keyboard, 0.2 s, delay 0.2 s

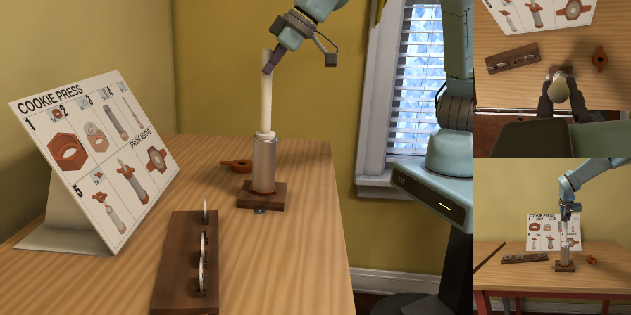R 64 101 843, -57 82 2, 1 -1 100, 21. Base. Camera 1256, 0 33 95, 100 0 0

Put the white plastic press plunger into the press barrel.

> f14 x21
